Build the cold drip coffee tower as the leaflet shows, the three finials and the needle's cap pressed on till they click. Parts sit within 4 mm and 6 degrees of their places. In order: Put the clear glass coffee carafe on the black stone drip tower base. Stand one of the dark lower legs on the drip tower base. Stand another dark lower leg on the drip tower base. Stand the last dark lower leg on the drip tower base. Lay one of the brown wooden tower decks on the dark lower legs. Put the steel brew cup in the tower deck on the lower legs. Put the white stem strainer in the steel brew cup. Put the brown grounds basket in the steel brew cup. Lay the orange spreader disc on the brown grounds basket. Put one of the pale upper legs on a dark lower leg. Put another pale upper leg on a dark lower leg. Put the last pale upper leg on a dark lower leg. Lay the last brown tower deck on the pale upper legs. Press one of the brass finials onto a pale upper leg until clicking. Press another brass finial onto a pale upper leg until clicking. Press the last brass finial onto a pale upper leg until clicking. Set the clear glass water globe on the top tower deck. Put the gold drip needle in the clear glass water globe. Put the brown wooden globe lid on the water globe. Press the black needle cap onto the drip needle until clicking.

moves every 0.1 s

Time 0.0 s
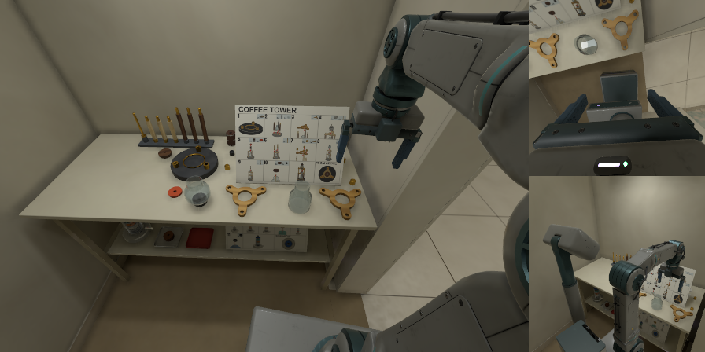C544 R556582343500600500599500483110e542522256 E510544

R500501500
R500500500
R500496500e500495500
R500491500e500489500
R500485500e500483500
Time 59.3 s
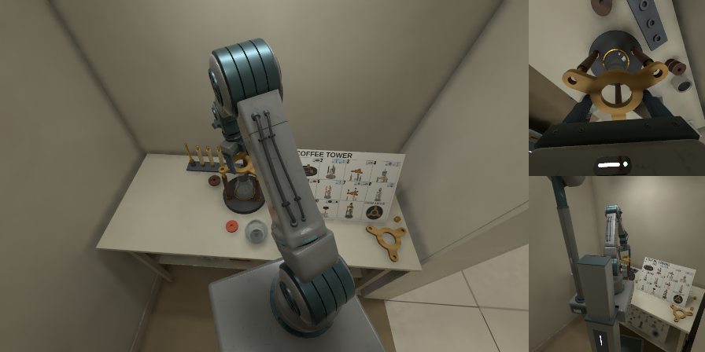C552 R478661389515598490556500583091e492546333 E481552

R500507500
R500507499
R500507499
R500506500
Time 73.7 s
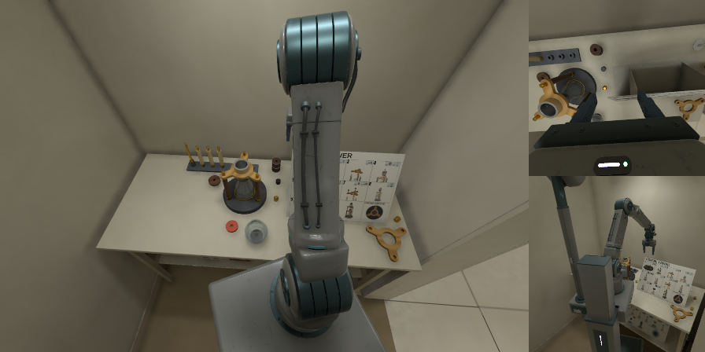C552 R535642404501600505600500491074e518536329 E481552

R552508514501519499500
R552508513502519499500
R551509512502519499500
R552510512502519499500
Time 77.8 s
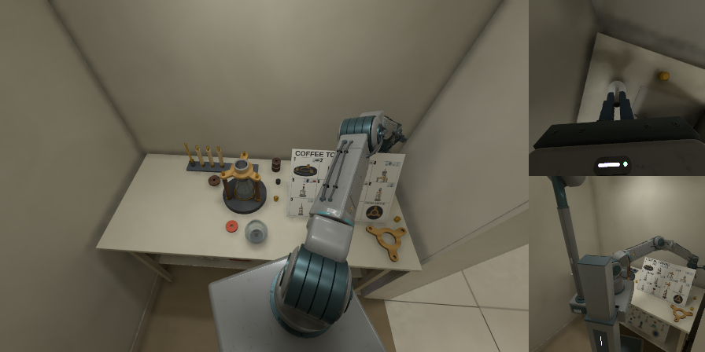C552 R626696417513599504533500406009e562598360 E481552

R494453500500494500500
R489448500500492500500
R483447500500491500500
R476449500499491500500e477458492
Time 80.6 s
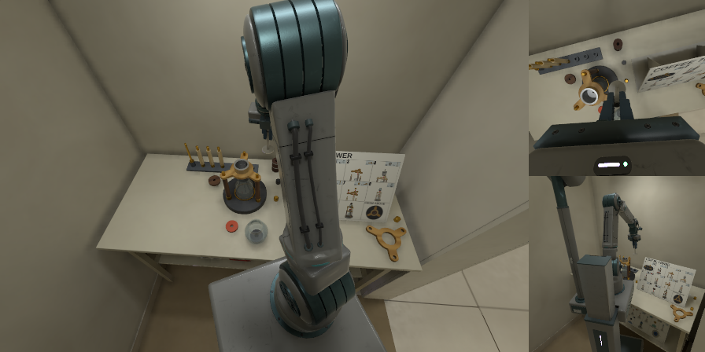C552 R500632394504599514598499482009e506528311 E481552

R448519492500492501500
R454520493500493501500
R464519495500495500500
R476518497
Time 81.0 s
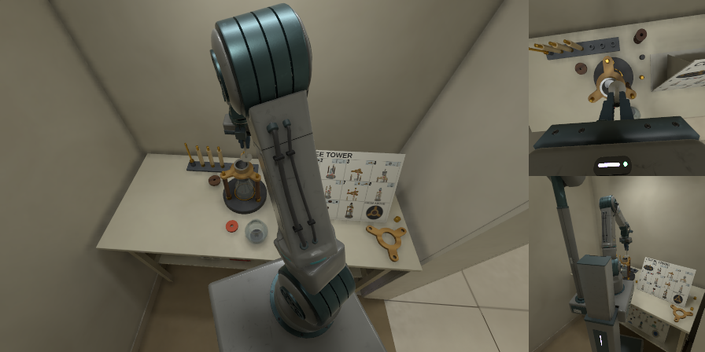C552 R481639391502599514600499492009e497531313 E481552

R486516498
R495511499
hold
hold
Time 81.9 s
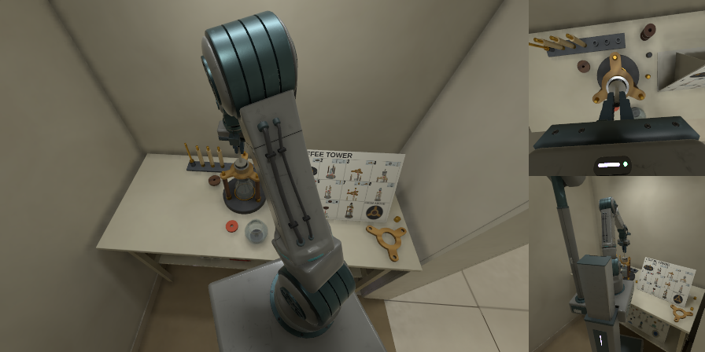C552 R477644390501599513600500492009e495533315 E481552

R500507500
R500507500
R500507500
R501507500
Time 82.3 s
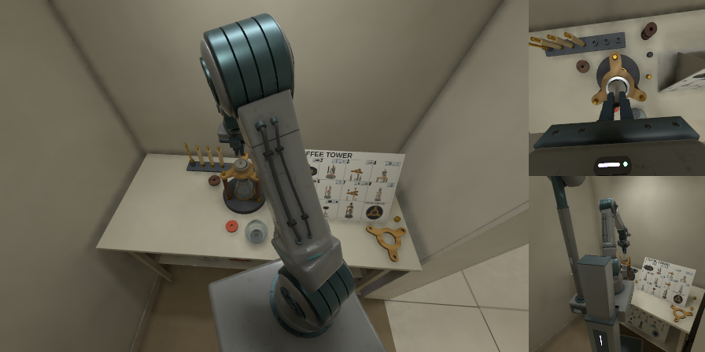C552 R477647390501599513600500492009e494534317 E481552

R501506500
hold
R500502500
hold
hold
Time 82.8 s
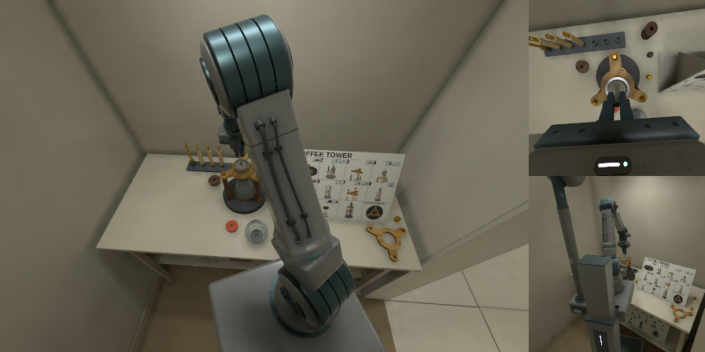C552 R477648390501599513600500492009e494534317 E481552

R500508500
R501514500
R501518500
R500518500
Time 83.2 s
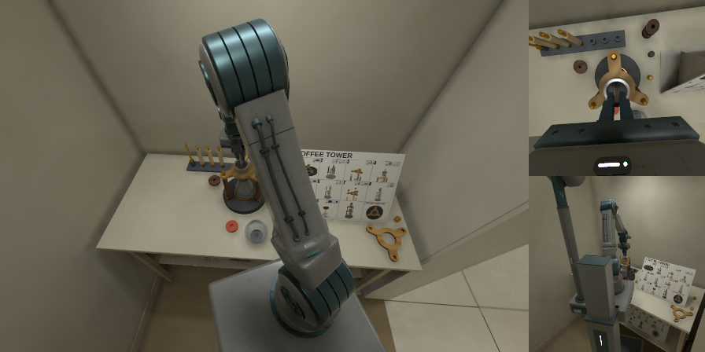C552 R477653390501599513600500492009e493536319 E481552

R500516499
R500513499
R500510500
R500508500
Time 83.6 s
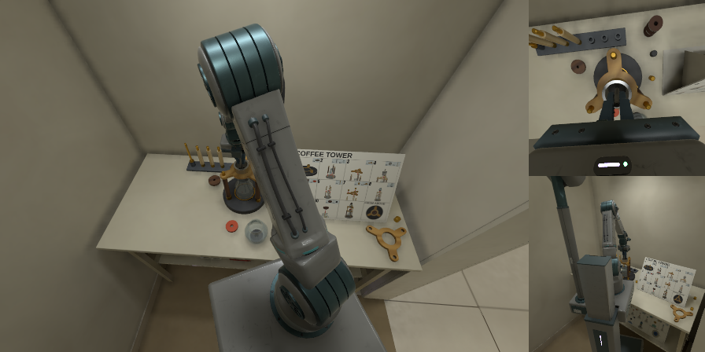C552 R477658390501599513600500492009e491538322 E481552

hold
hold
hold
R500501500500500500540
R500501500500500500540
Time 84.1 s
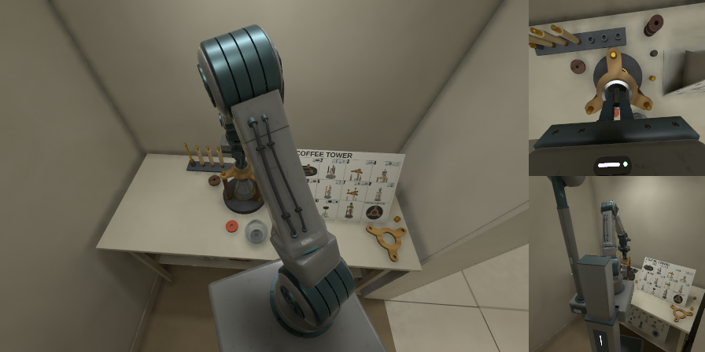C552 R477659390501599513600500492017e491539323 E481552

R500501500500500500540
R500501500500500500515
hold
hold
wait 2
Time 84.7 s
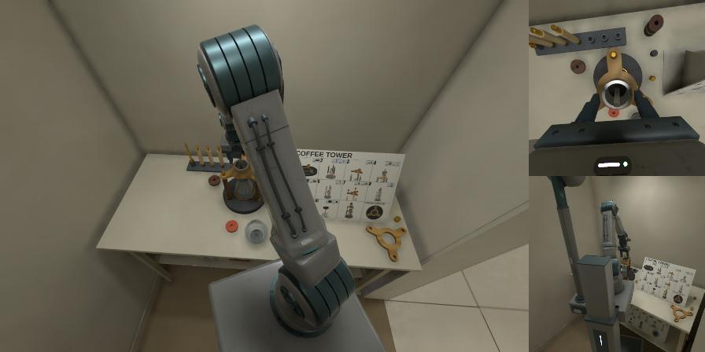C552 R477659390501599513600500492062e491539323 E481552

R501489500
R501478501
R503476503
R505483506
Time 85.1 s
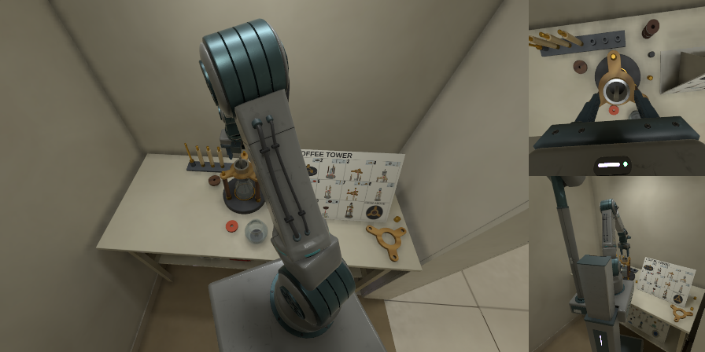C552 R478652391501599513600500492062e493536320 E481552

R511487513499499500500
R518490519498499500500
R524496524498499500500
R527505527498499500500
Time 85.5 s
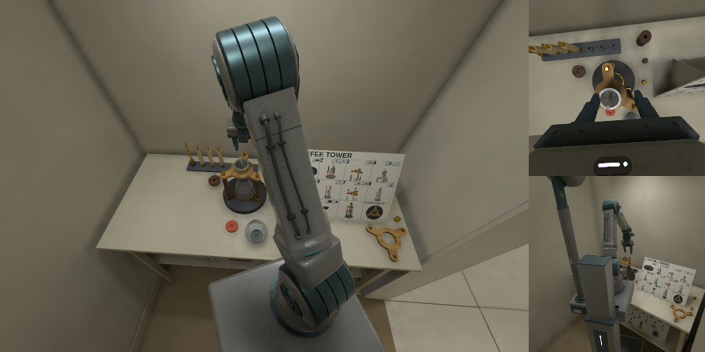C552 R483647397501599511600500493062e497536323 E481552

R529518530497499500500
R532530531497498500500
R532537531497498500500
R530539529497498500500
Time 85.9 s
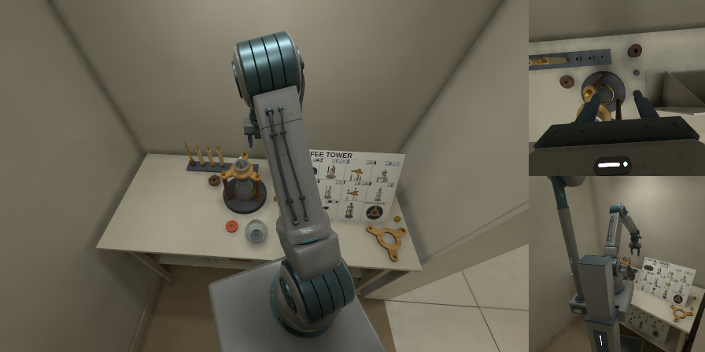C552 R497658410501600506600500496062e501546337 E481552

R528541528497499500500
R526543527497499500500
R524545526497499500500
R522546524498498500500
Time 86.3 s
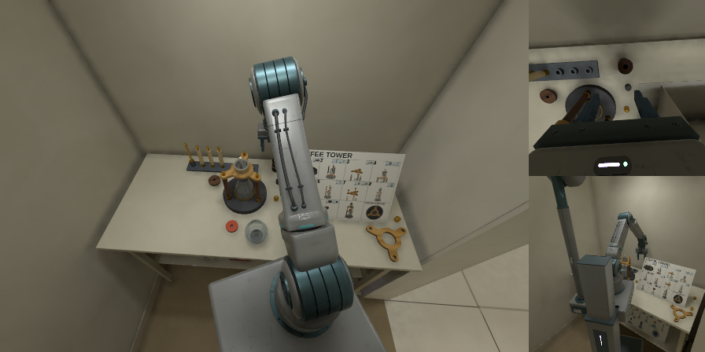C552 R507673420501600502600499497062e506562352 E481552

R517544520
R513538516
R508530510500500500500
R505522506
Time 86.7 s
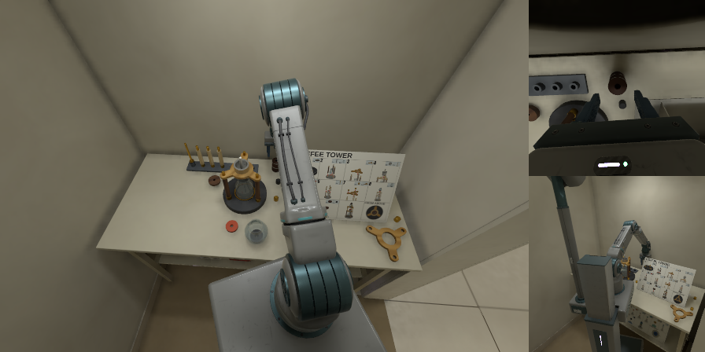C552 R514691428501600500600499499062e510576361 E481552

R501512503
R500505501
hold
hold
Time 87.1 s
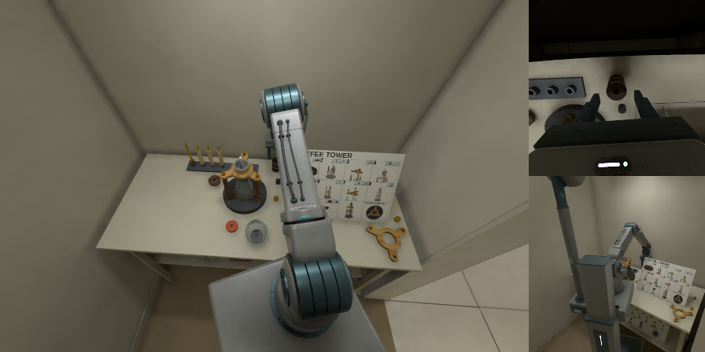C552 R514694429501600500600499499062e510579362 E481552

R500508500
R500516500
R500520500
R500518500
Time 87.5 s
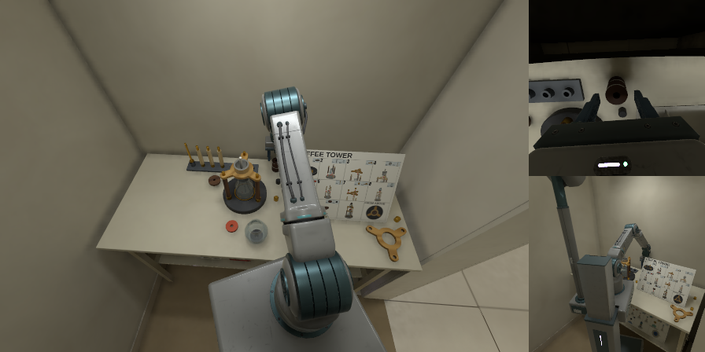C552 R514698429501600500600499499062e510582364 E481552

R500514499
R500511500
R500507500
hold
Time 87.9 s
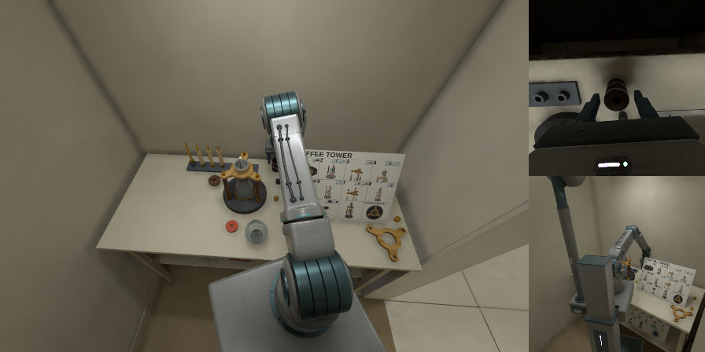C552 R514703429501600500600499499062e510586365 E481552

hold
hold
R500501500500501500460
R500501500500501500460
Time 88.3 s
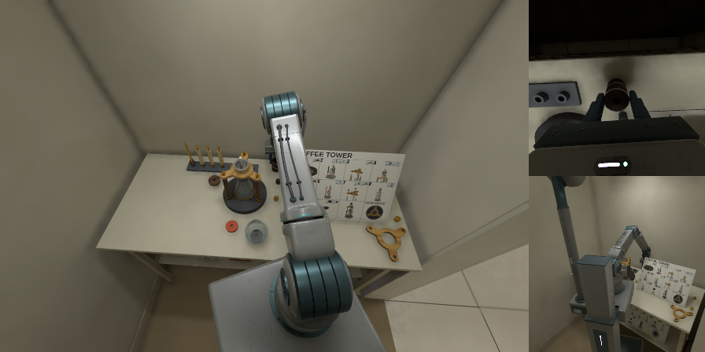C552 R514703429501600500600499498042e510585365 E481552

R500501500500500500460
R500502500500500500490
R499495500500500500490
R499484499500500500490
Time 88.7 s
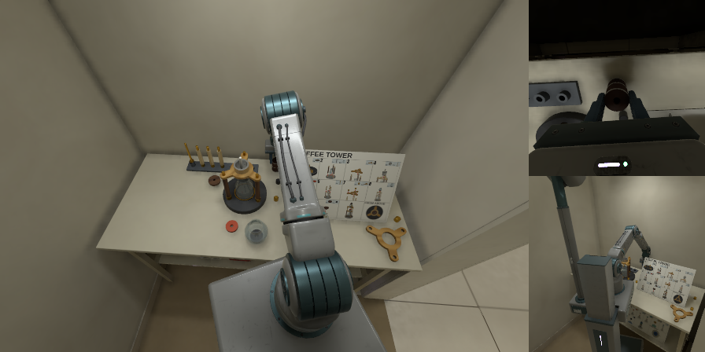C552 R514702429501600500600499498042e510585364 E481552

R497470496501499500500
R494459490
R490453486500498500500
R487451482499498500500
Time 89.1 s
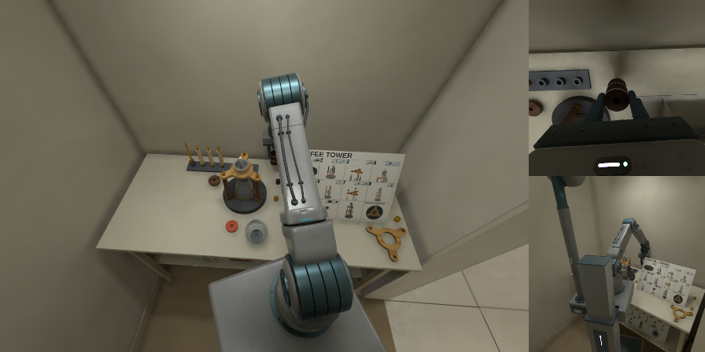C552 R511684425500600501600500500042e509571359 E481552

R485451480499498500500
R484451479499498500500
R483452479499498500500e490462469
R483454478500498500500
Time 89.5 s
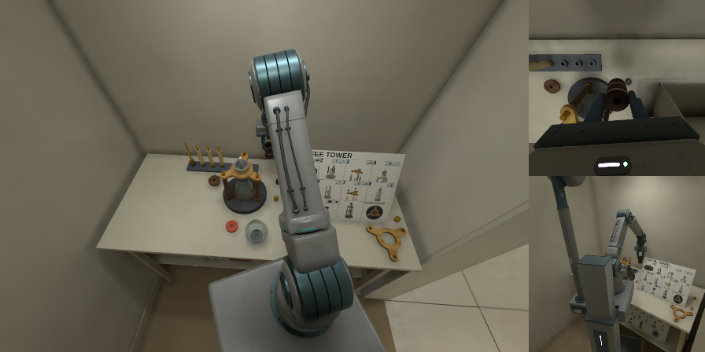C552 R505666417500600500600500502042e505555347 E481552

R482454478500498500500
R481454477499498500500
R479455477499498500500
R476458476500498500500
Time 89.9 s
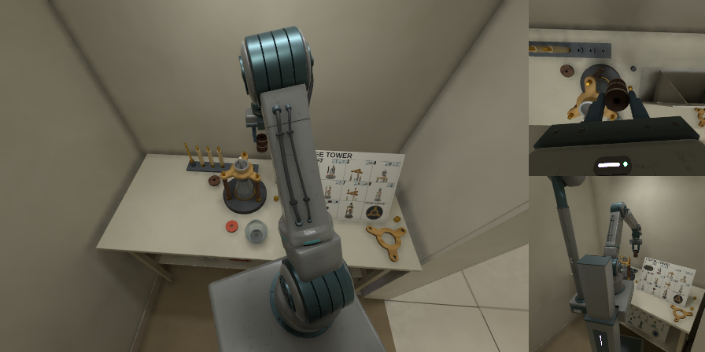C552 R496645407500600501600500506042e503542333 E481552

R472464473500497500500
R467472470
R466483471499498500500
R470493474
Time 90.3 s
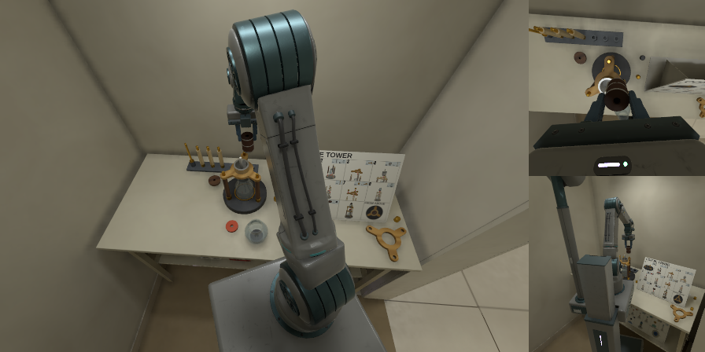C552 R483634395500600501600500509042e501534321 E481552

R477501481
R485508488
R492509494
hold
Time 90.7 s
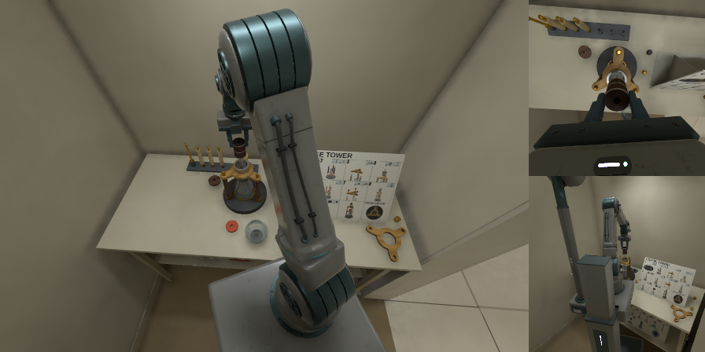C552 R477636390500600500600500509042e499533318 E481552

hold
R501501500
hold
R500502500
R499504500
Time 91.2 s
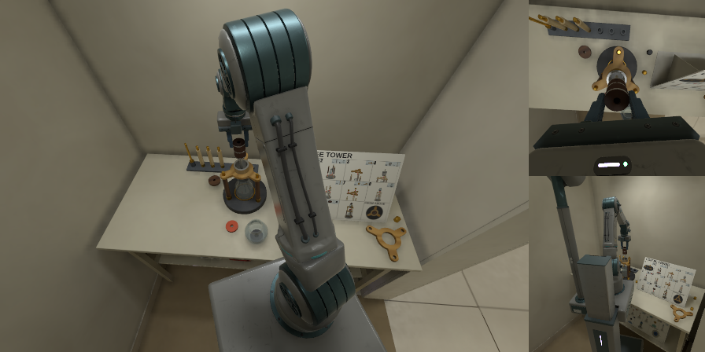C552 R477636390500600500600500509042e499533318 E481552

R499506500
R500507500
R500507500
R500507500
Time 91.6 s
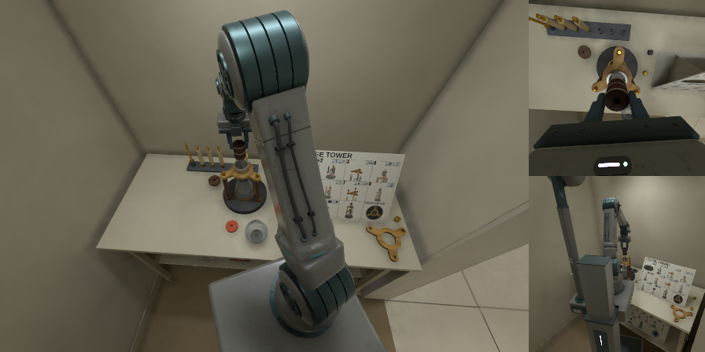C552 R477639390500600500600500509042e499534319 E481552

R500507500
R501507500
R501506500
hold
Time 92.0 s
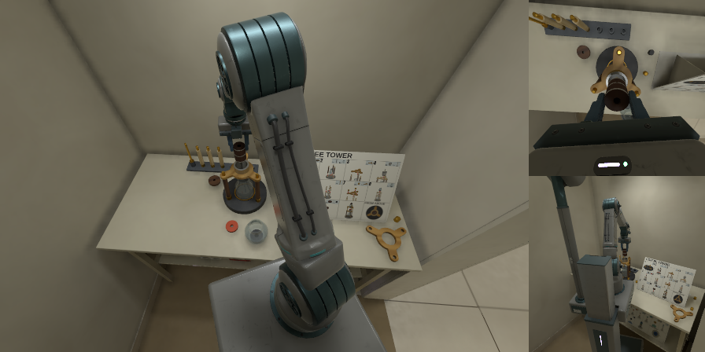C552 R477641390500600500600500509042e498534320 E481552

hold
hold
R500507499
R499515499
R499519500
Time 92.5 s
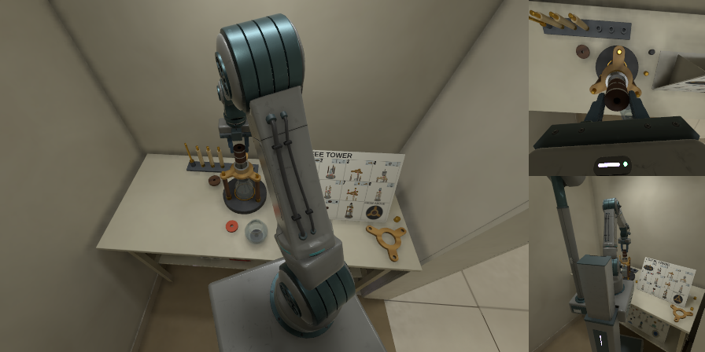C552 R477643390500600500600500509042e498535321 E481552

R500519500
R500519500
R500519499
R500519500
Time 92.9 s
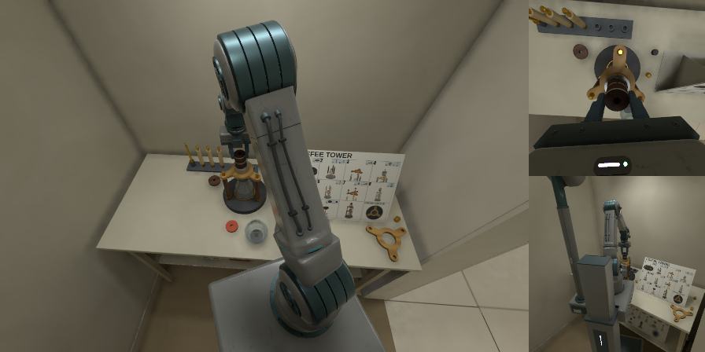C552 R477652390500600500600500509042e496538324 E481552

R501518500
R501517500
R500515500
R500511500
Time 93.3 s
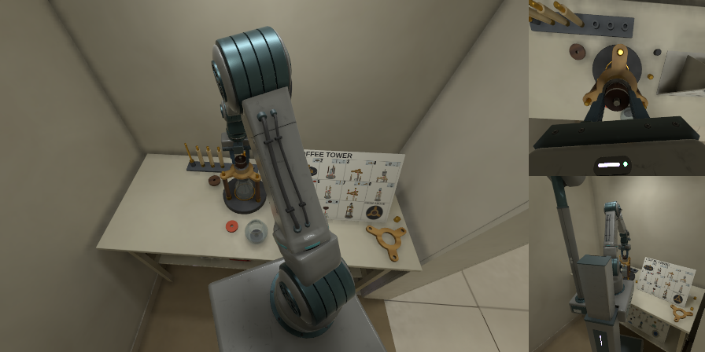C552 R477658390500600500600500509042e495540328 E481552

R500508500
R500505500
hold
hold
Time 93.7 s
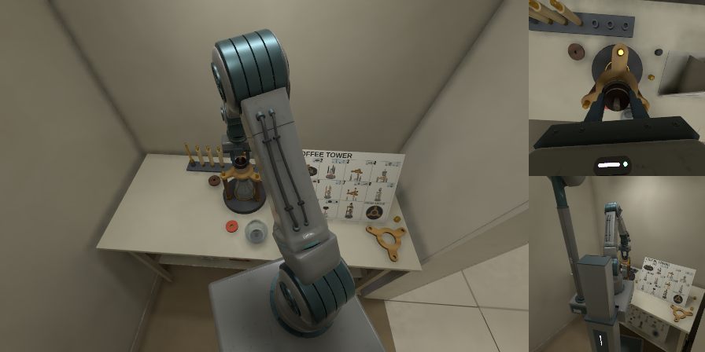C552 R477660390500600500600500509042e494541329 E481552

R500501500500500499528
hold
hold
hold
hold
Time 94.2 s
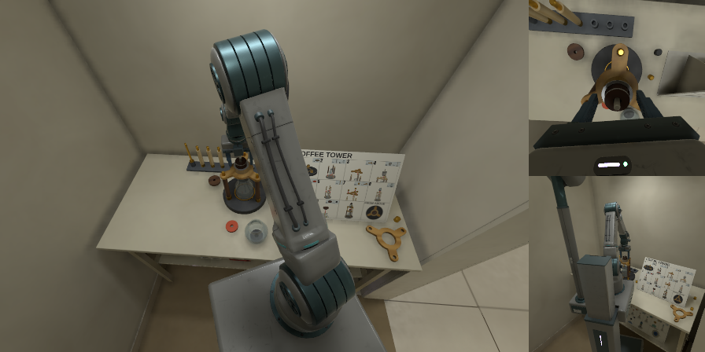C552 R477660390501600500600499509070e494541328 E481552

hold
R500492499500499501500
R500484498
R501482494500499501500
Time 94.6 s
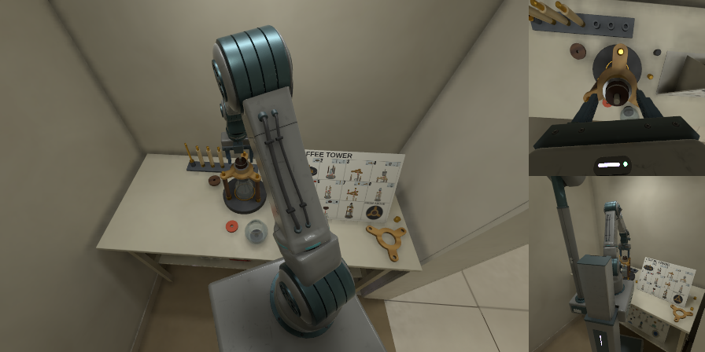C552 R477656389500600500600500510070e495540327 E481552

R501486489500498500500
R501489481500497500500
R501492472500496500500
R499500463499494500500
